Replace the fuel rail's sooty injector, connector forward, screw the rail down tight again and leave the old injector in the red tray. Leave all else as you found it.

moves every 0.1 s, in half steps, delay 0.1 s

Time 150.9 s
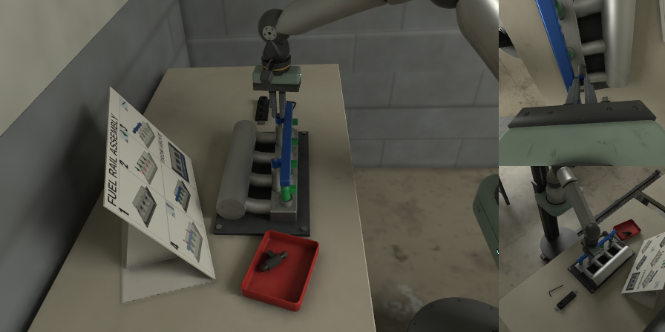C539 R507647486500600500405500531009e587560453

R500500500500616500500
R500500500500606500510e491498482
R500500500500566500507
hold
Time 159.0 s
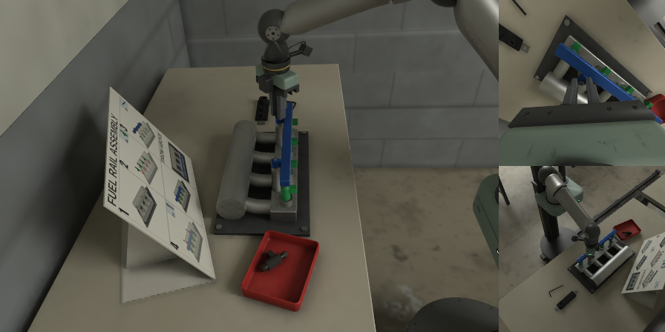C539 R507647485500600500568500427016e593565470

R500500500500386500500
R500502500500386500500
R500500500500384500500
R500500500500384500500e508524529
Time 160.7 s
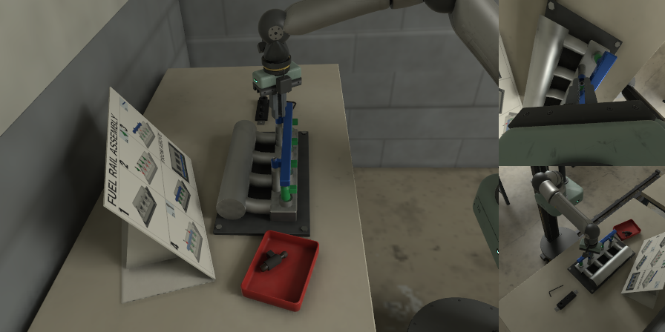C539 R507647486500600499595500532009e596572479

R500500500502616499500e491482473
R500500500500616500500
R500500500500616500500
R500500500500616500500
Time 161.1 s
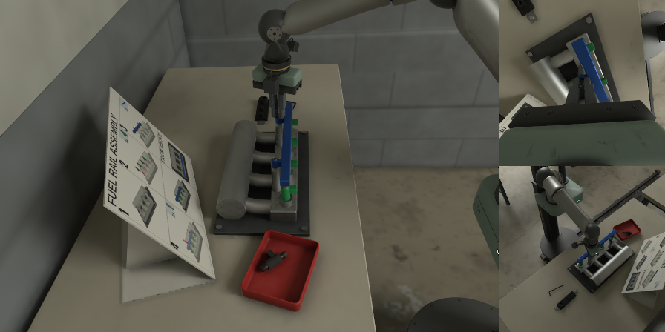C539 R507647486500600500584500446009e594567473

R500500500500614500500
R500500500500614500500e491488478
R500500500500616500500
R500500500500616500500
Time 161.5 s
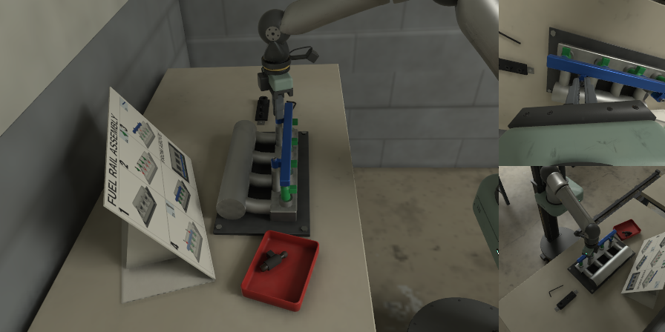C539 R507647486500600500512500401009e592563467

R500500500500614500500
R500500500500616500500
R500500500500616500500
R500500500500614500500e492494479
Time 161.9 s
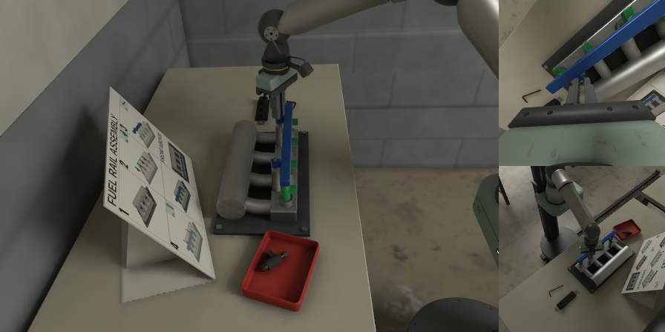C539 R507647486500600500430500429009e589561460

R500500500500616500500
R500500500500616500500
R500500500500616500500
R500500500500616500500
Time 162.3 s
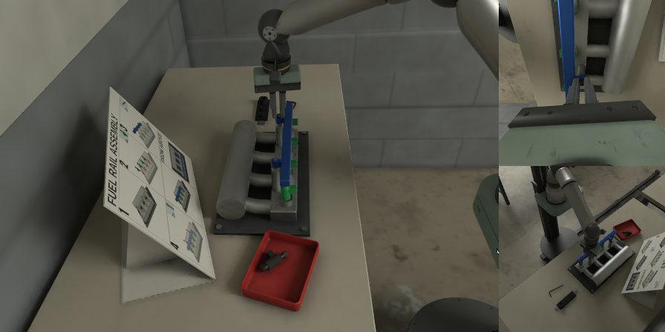C539 R507647486500600500402500521009e586560453

R500500500500614500500
R500500500500616500500e492498479
R500500500500616500500
R500500500500616500500
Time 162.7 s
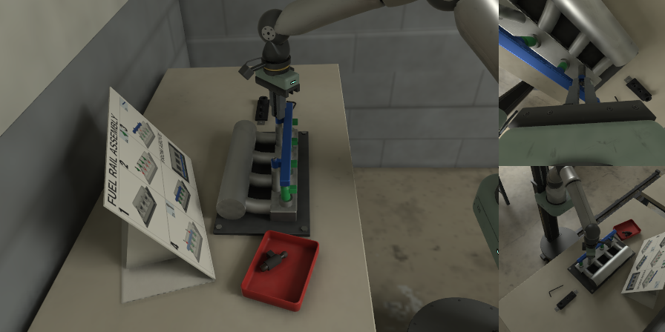C539 R507647486500600500445500583009e585559449

R499500498500608500500
R500500500500566500500
R500500500500522500500
hold
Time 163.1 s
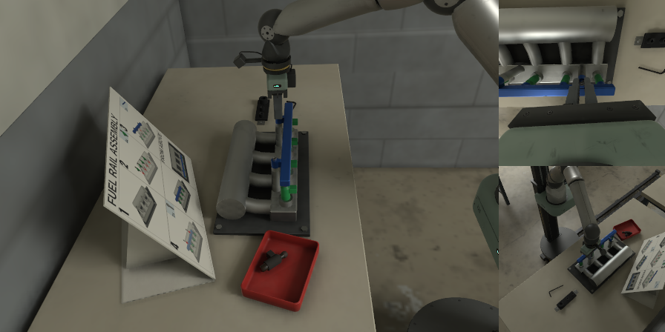C539 R507647486500600500504500600009e582559444

hold
R500500500500500500510
R500500500500500500509
hold
hold
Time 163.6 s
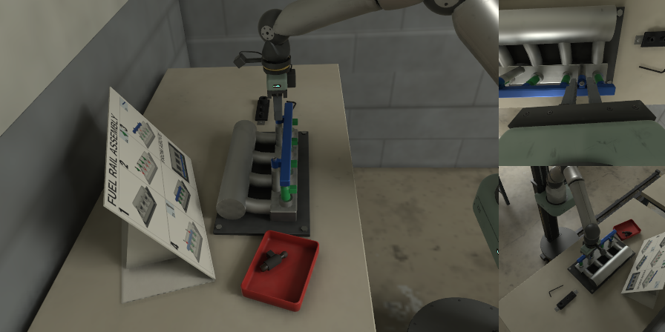C539 R507647486500600500504500600018e582559444

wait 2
R501490502500492500500
R502478504500482500500
R505468513500460500500
R505466524500436500500
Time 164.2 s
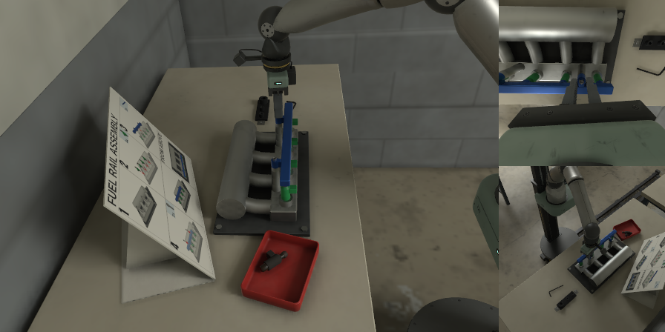C539 R507645486500600500498500600018e583559445

R507474537500416500500
R510484546500404500500e515508544
R511498553500400500500
R513506556500398500503
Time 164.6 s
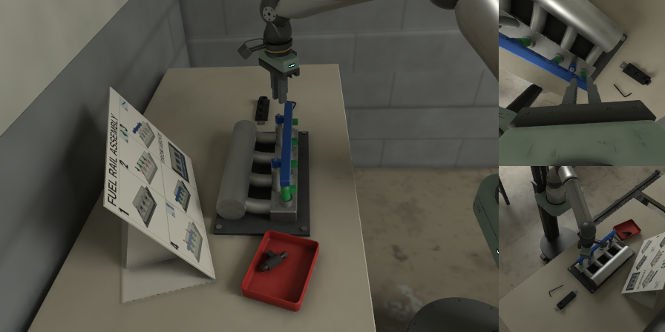C539 R509639494500600500441500581018e586559451

R512512555500396500500
R514518554500398500500
R513520552500398500500
R511522553500398500500
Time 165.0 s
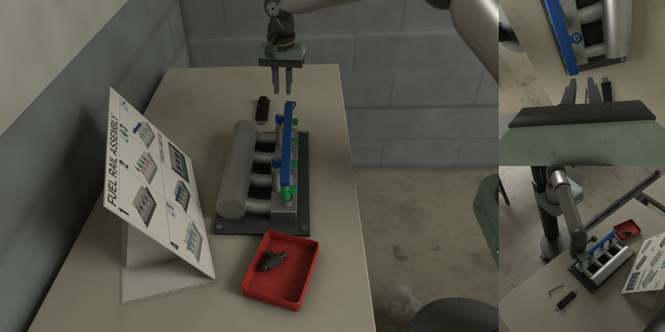C539 R512641506500600500401500515021e588563461

R511524553501398502500e512528550
R511528553501398502500e515530551
R512528550500398500500
R510530546500398500500
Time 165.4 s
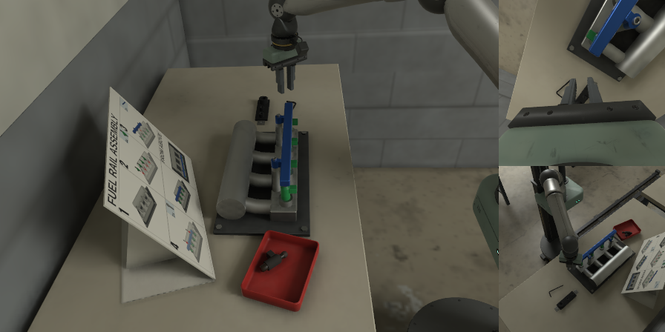C539 R514647518500600500420500440021e590570472

R510532546500398500500
R510534546501398502500
R509536545501398502500
R510538542502396499500
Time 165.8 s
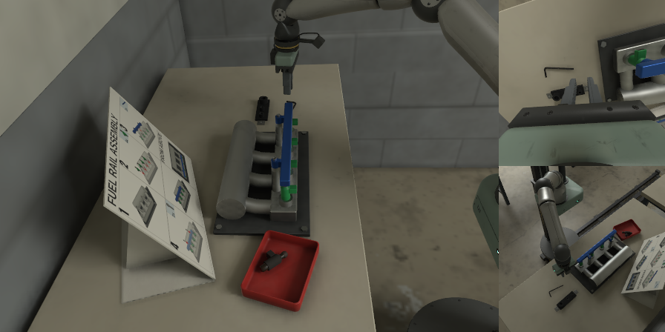C539 R517655529500600499495499400021e592580483

R510542538502396499500
R508544534500398500500e511544535
R506544530500404500500
R505544522501412502500
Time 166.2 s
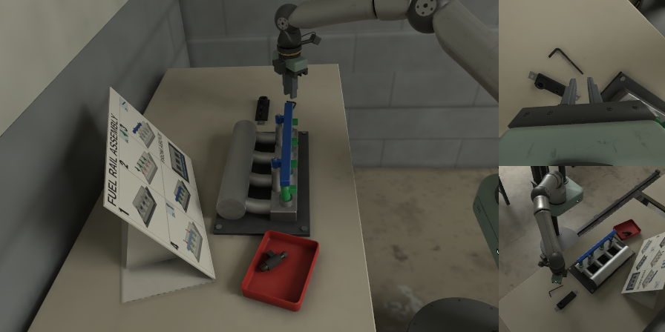C539 R518663537500600500561499420021e593587489

R502532513503434501500
R502522508502458499500
R500512504500478500500
hold
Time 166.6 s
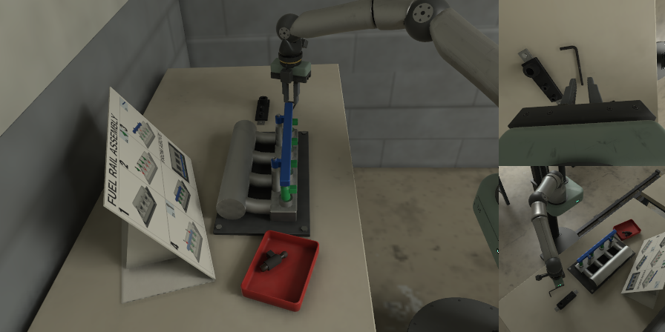C539 R519670540500600500592500461021e593593492

hold
hold
R500508500
R499518503
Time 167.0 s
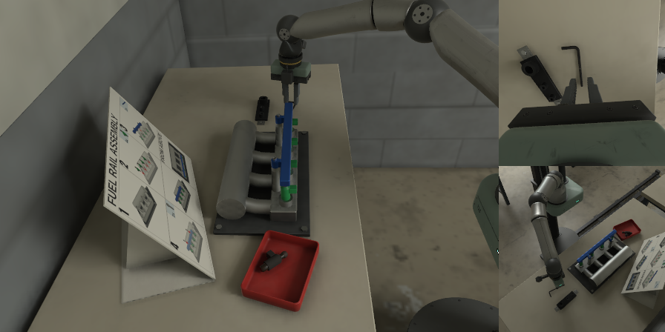C539 R519671541500600500593500464021e594593493

R497530504
R496534504
R497528504
R498520501
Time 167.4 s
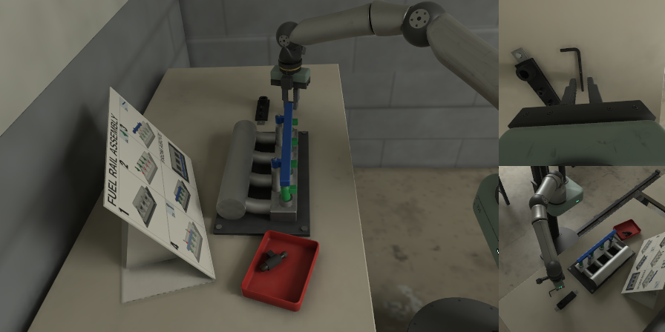C539 R519676541500600500593500463021e592597493

R500508500
hold
hold
R500502500
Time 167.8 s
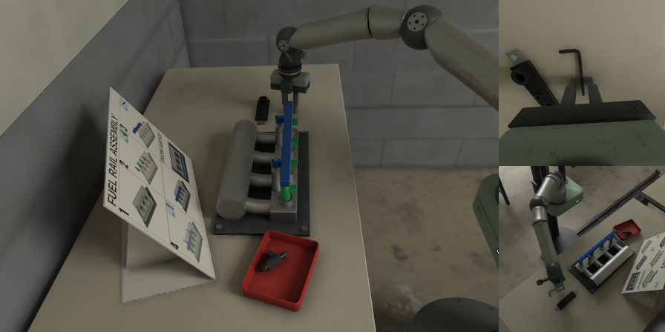C539 R519679541500600500593500463021e592598494

R500508500
R500510500
R500510500
hold
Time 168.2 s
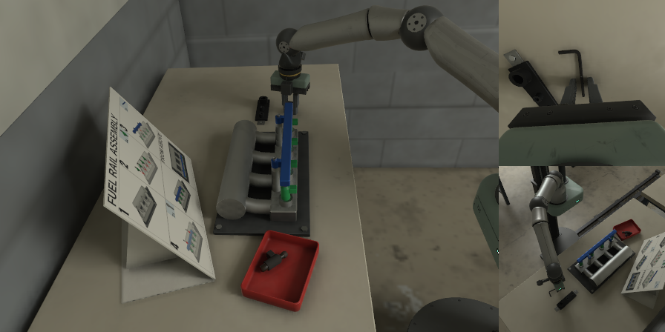C539 R519680541500600500593500463021e592599494

R500500500
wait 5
R500500500500500500479
hold
hold
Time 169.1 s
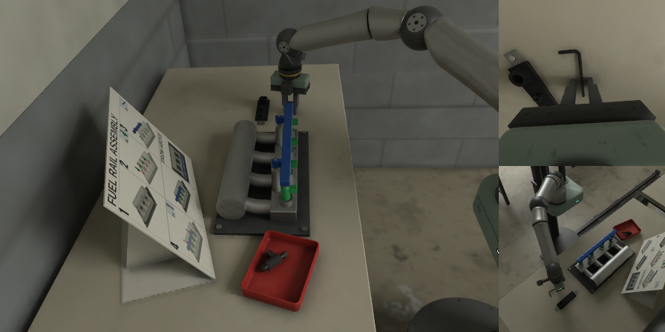C539 R519680541500600500593500463016e592599494

hold
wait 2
R500490500
R499476498502498499500
R501452493505490497500
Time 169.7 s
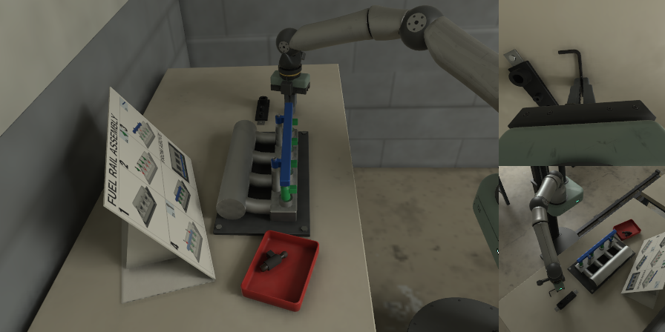C539 R519679541500600500593500463004e592598494

R500432482509480495500
R500418464514466493500
R498412447520454490500
R498416429521448487500
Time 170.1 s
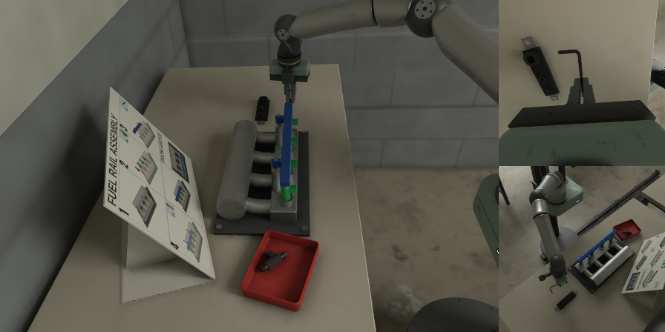C539 R519666537503600508598499478004e594587489

R499424418521448483500
R500434411520448478500e510432444
R497440405520448477500
R497446401518450478500
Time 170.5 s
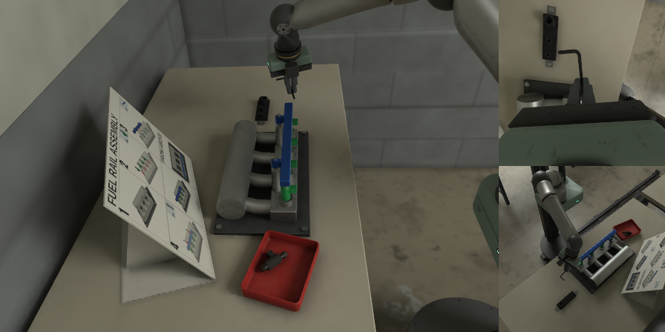C539 R518649520508596526598487518004e597569477

R497450396517452476500
R497456396517452471500
R496464394517452467500
R497472392517454467500e479484450
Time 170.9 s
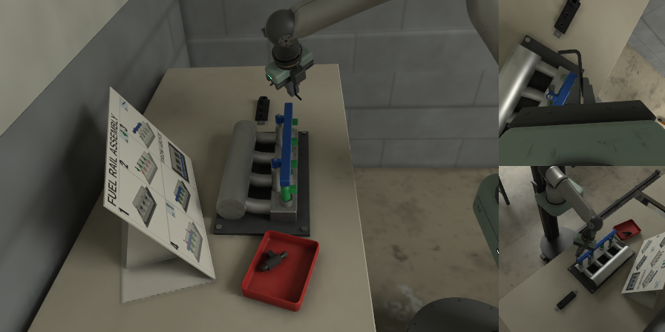C539 R518637497512589543580465550004e596558463

R497482392516456465500
R497502396515456463500
R497522405514460461500
R498540429512468467500
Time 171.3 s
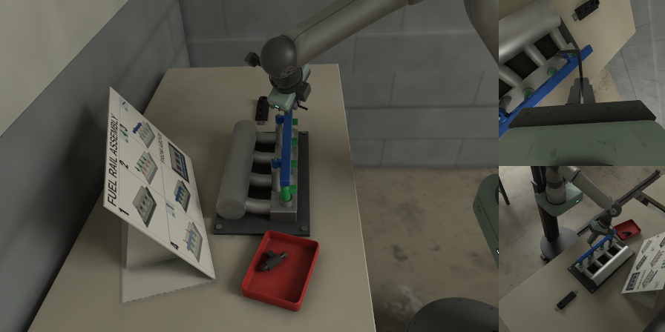C539 R517634473517579559546441566004e591555452

R497552454508476476500
R499548476504486487500
R500538491502494495500
R502522499e489512510
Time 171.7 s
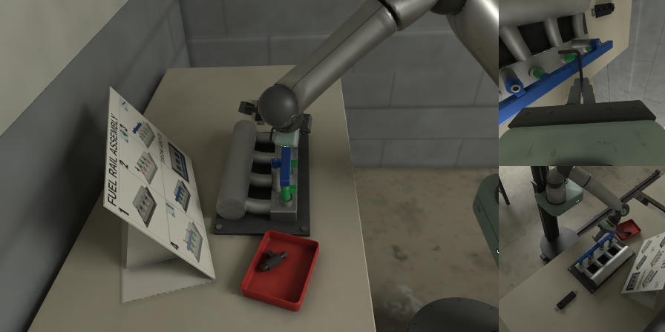C539 R517643462519571568520429568004e582561447

R500512500
hold
hold
R500500500499500498510
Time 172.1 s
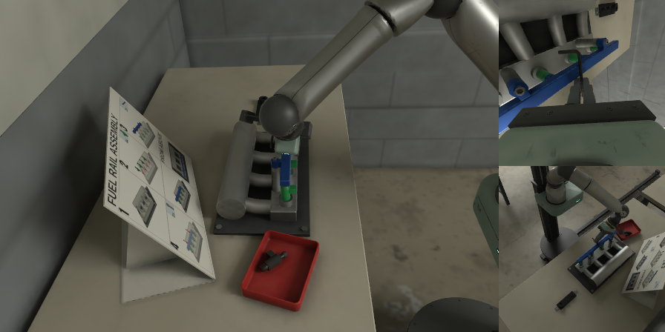C539 R517647461519570568519429568004e580562449

hold
hold
hold
hold
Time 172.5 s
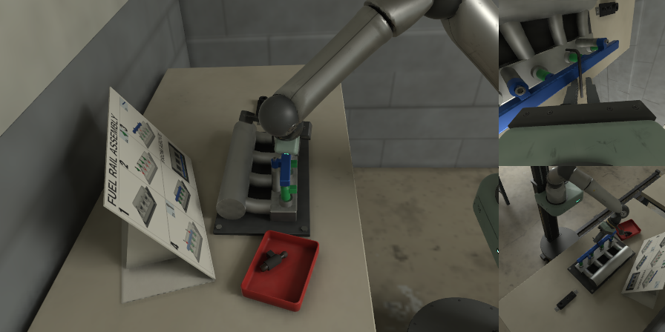C539 R517647461519571568519429568014e580562449

hold
hold
R497492499496500502500
R494486496488500504500
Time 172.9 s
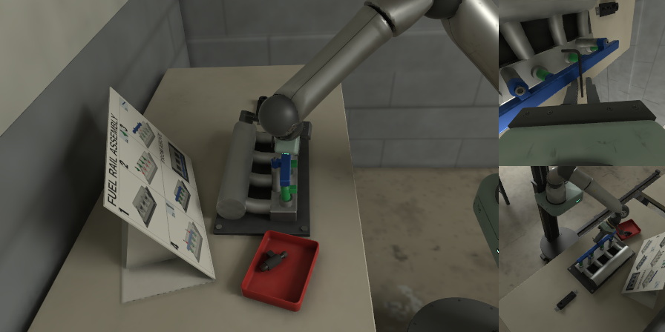C539 R517647461519571568519429568014e580562449

R487482497477500507500
R482482500465500511503
R475482504454500516500
R465484506449498519500
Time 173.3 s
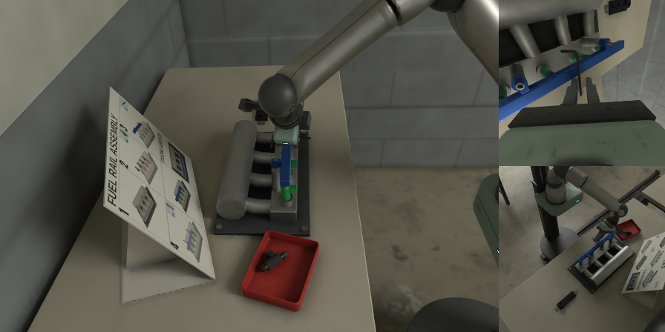C539 R516645462518582555521442579018e585560453

R470494511446500518500
R467498510448500517500
R464508509455500514500e512538563
R466518508462500510500
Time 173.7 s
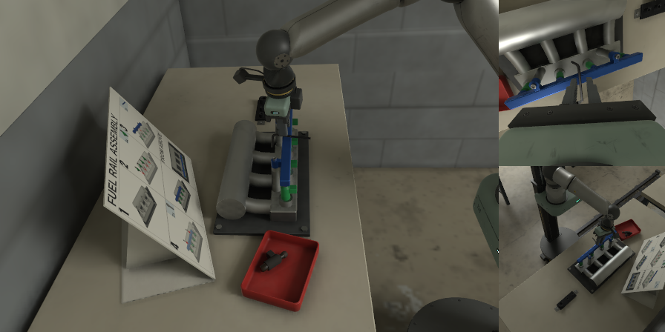C539 R509642463505598519526480594018e592562464

R479526506477500507500
R492528502489500505500
R497524499496500502500
R498518501500500500482
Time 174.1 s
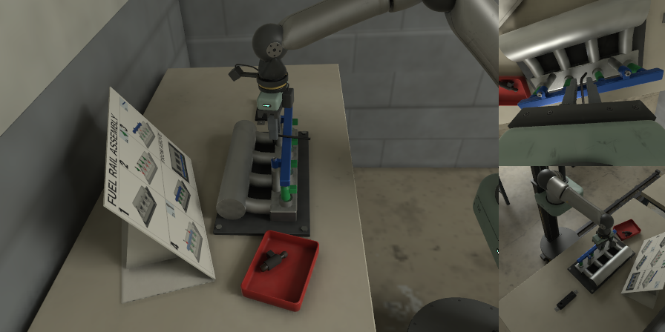C539 R504647464500600500527500596018e592569473

R500510500
hold
hold
R500502500
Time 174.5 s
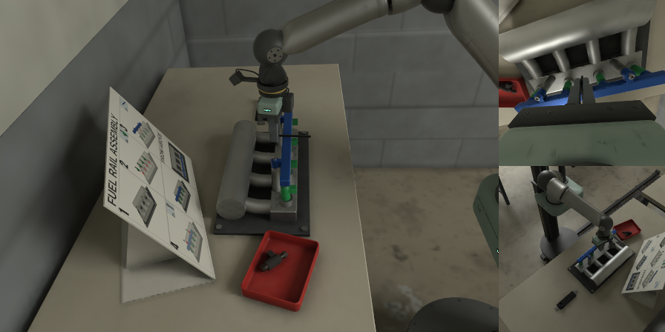C539 R504649464500600500527500596004e591569473

hold
hold
R500492500
R500480500
R500462496
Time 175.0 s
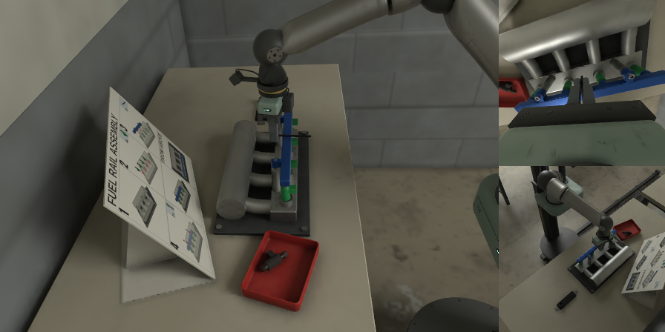C539 R504649464500600500527500596004e591569473

R499448489500502500500
R499444467499506498500
R497448445500510500500
R496468426500512500500
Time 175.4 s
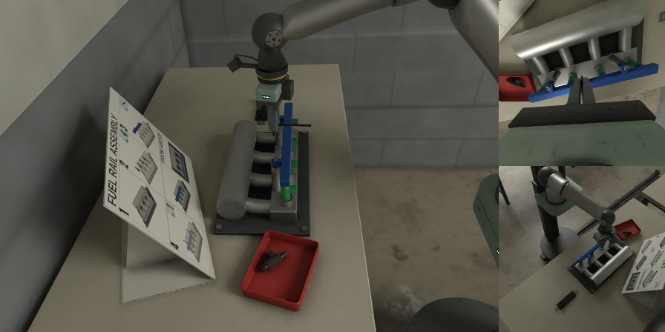C539 R504639461500600500529500596004e593565470

R497490414500514500500
R497512428500512500500
R498524452500508500500
R499524476
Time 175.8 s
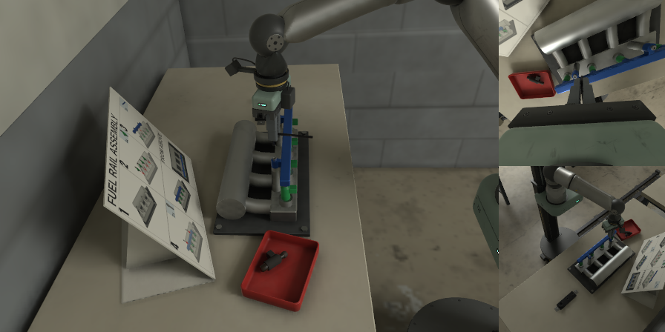C539 R503636444500600501538500592004e590561462

R500516491
hold
R501502502
hold
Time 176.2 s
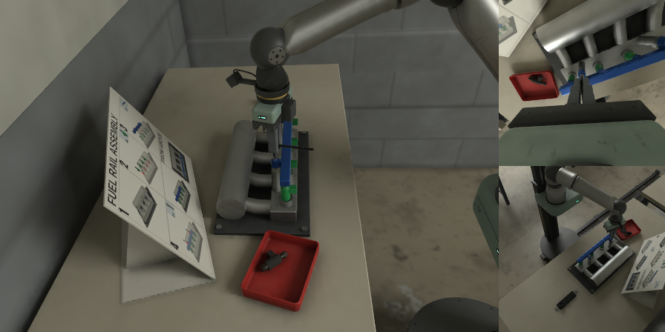C539 R503639441500600500540500592004e589562462

R500500500500502500500
hold
hold
hold
R500504500
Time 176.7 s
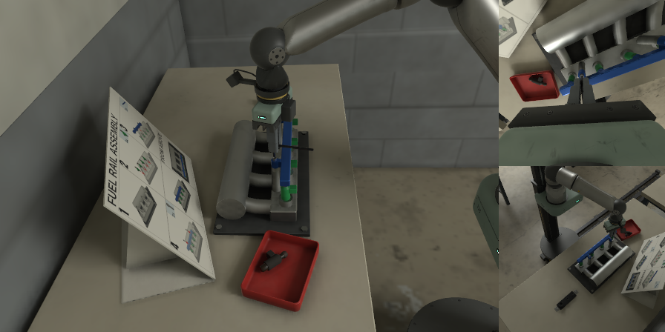C539 R503639441500600500540500591004e589562461

R500508500499498498500
R500510500
R500510500
R500500500
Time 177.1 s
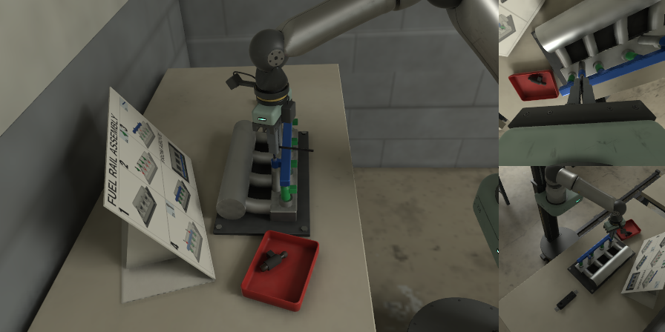C539 R503640441501600500539500592004e589563462

R498498501
hold
hold
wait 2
R498500501502502504500
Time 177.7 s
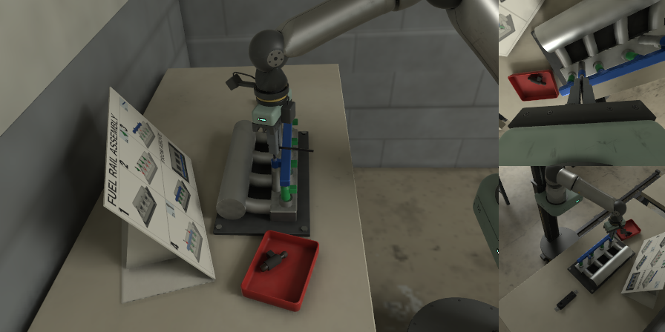C539 R503641441501600500539500592004e588563462

R498502501500504504500
R498502501499516503500
R498504501500530500500
R498504501500538500500
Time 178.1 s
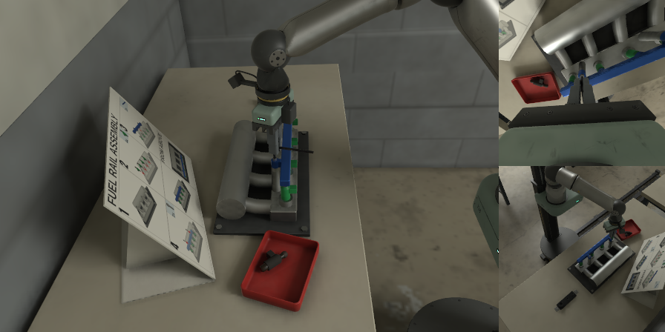C539 R503641441499600500547501588004e589562461

R498504501500540500500
R498504501500540500500
R499504503500540500500
R499504503500540500500
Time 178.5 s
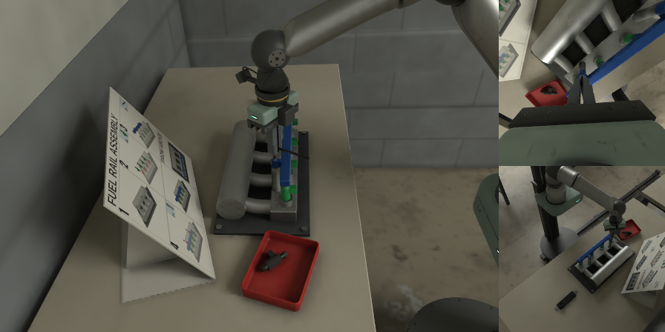C539 R503641440499600499570501572005e589560459

R499504503502540499500
R499504503502542499500
R499504503502542499500
R499504503502540499500
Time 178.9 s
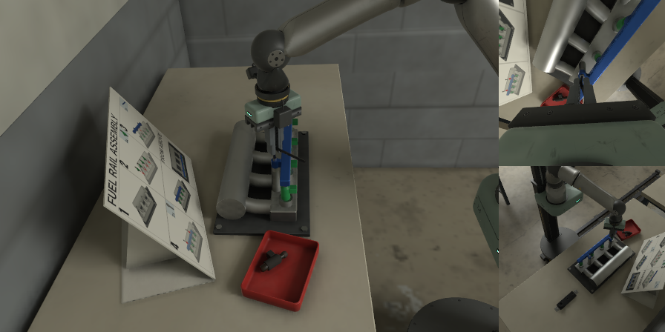C539 R503641440499600499587501549007e589559456

R498504501500542500500
R498504501500542500500
R500504500502540499500
R499504498502540499500
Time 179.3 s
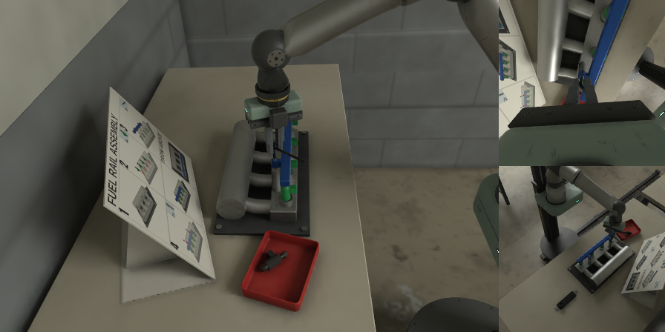C539 R503641441499600500598501522010e590557454

R499504498499538498500
R498504496499524498500
R499504494
hold
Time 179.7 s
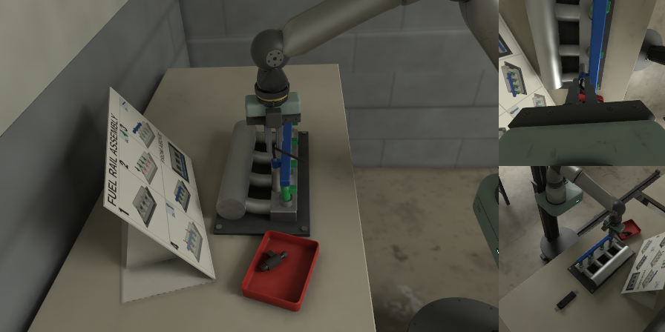C539 R503641442499600501600501502009e590556452

hold
R500500500500500500500
hold
R502500495
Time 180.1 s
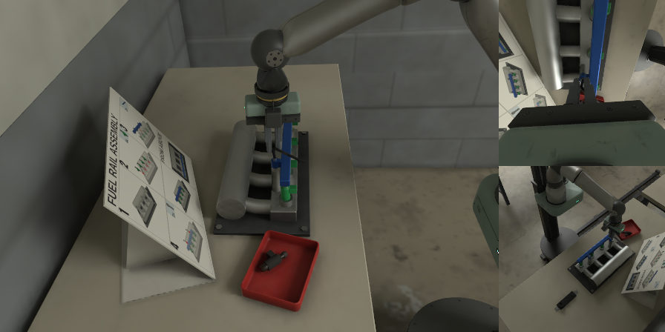C539 R502641442498600501600502502005e590556452

hold
hold
hold
R499500498500500500514
hold
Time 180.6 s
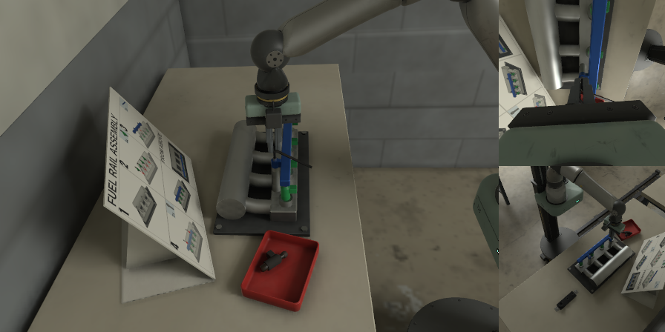C539 R503641442499600501600501501004e589556451

hold
hold
hold
hold
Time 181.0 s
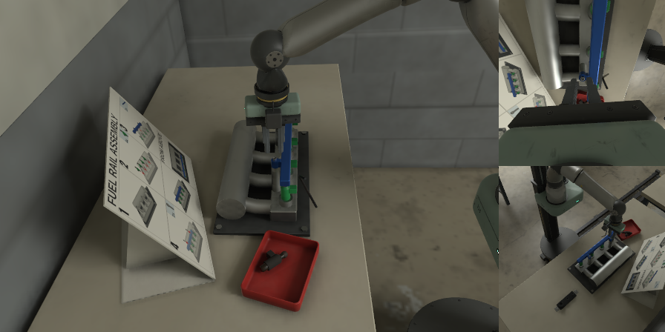C539 R503641441499600501600501501018e589556451

hold
R504502489504488504500
R507506479513474509500
R511504468522462516500
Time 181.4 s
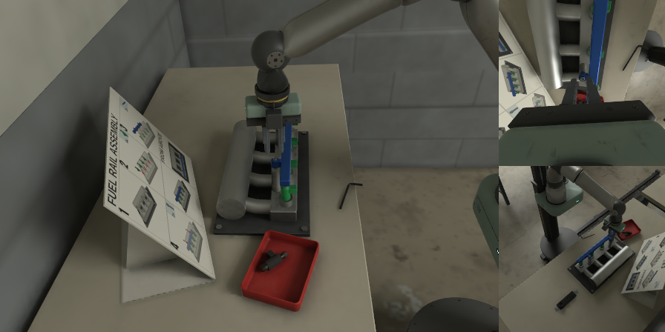C539 R503641440496600504600503508018e591554450

R510504461523458524500
R512504453521474532500
R511506450512494537497
R501504457502516530497
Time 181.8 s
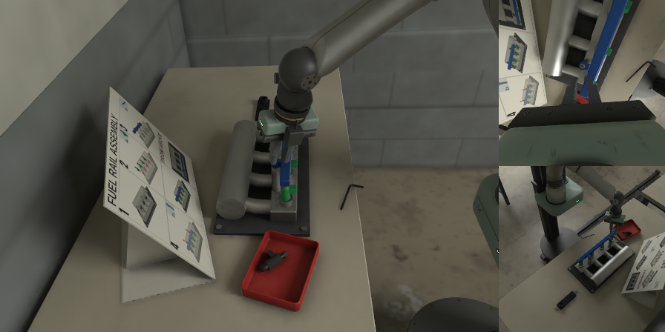C539 R505642432478596515593517531018e598548443

R488502472492534520500
R475502486484550513500
R469502496479560506500
R465502502477562503500
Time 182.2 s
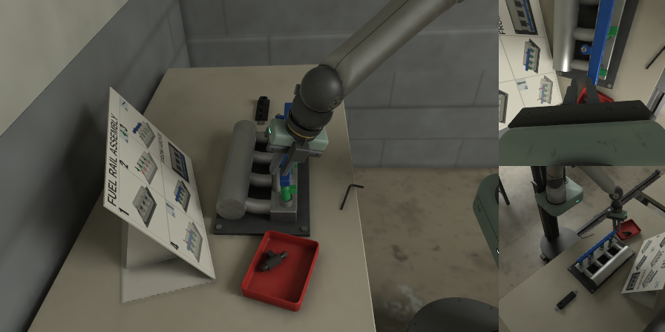C539 R503643425465592519594534508015e600545435

R466500508477564503500
R469500514477564503500
R468500516478562505500
R471502519479562504500e471520510
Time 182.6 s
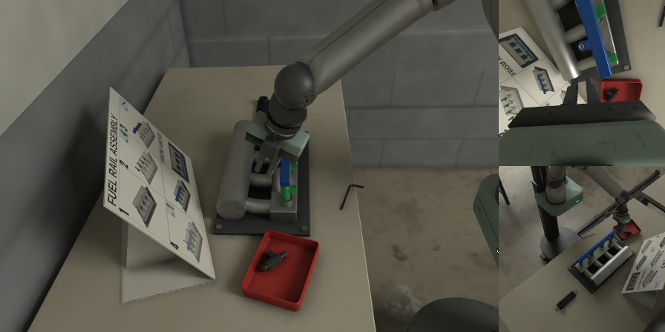C539 R496643427472595517584533457015e592549435

R477500521479558502500e475520513
R480500519483546502500
R488500513490530503500
R494500505495514503500
